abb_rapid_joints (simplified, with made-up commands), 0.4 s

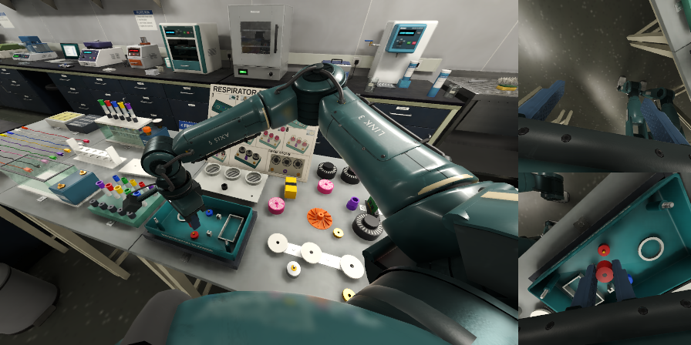R joints 102 11 -109 96 -79 72 149, 414 11 78, 0 0 -100, 92 39 0, 23. L joints -7 115 18 103 116 -94 20, 373 424 265, 0 0 -100, 0 -100 0, 110. Torso joints 389. Base. Head -26 41. Camera 105 -36 474, 68 -33 -66, -43 -90 0
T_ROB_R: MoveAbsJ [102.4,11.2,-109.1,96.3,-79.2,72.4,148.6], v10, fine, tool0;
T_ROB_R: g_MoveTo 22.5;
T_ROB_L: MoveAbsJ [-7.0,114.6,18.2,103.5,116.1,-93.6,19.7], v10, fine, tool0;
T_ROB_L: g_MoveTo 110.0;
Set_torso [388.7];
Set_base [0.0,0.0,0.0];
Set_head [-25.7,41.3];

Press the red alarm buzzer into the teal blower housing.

T_ROB_R: MoveAbsJ [99.3,8.4,-110.7,93.7,-82.0,70.3,145.7], v80, fine, tool0;
T_ROB_R: g_MoveTo 13.7;
T_ROB_L: MoveAbsJ [-7.0,114.5,18.2,103.5,116.1,-93.6,19.7], v10, fine, tool0;
Set_base [-0.1,0.1,0.0];
